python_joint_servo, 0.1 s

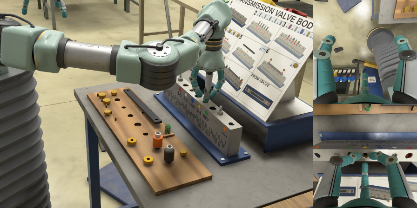R joints 77 63 -65 75 -145 128 112, 506 -517 127, 0 -1 -100, 85 53 0, 24, tips 0 -20 146, 17 10 146, -17 10 146. L joints 112 30 -87 105 -109 121 -54, 439 109 281, 0 0 -100, 0 -100 0, 142, tips 0 82 147, 71 -41 147, -71 -41 147. Torso joints 377. Base. Camera -411 -1007 644, 71 52 -48, 61 -79 4
right.servo_j([1.350, 1.104, -1.126, 1.313, -2.533, 2.226, 1.954])
right.gripper.move(0.024)
right.move_thumb(0.000, -0.020, 0.146)
right.move_index(0.017, 0.010, 0.146)
right.move_middle(-0.017, 0.010, 0.146)
left.servo_j([1.963, 0.520, -1.527, 1.834, -1.903, 2.112, -0.945])
left.gripper.move(0.142)
left.move_thumb(0.000, 0.082, 0.147)
left.move_index(0.071, -0.041, 0.147)
left.move_middle(-0.071, -0.041, 0.147)
torso.move(0.377)
base.move(0.000, 0.000, 0.000)

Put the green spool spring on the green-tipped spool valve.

right.servo_j([1.315, 1.179, -1.097, 1.500, -2.505, 2.257, 2.041])
right.gripper.move(0.029)
right.move_thumb(0.000, -0.023, 0.146)
right.move_index(0.020, 0.012, 0.146)
right.move_middle(-0.020, 0.012, 0.146)
left.servo_j([1.964, 0.520, -1.526, 1.836, -1.903, 2.112, -0.943])
base.move(0.000, 0.000, 0.001)
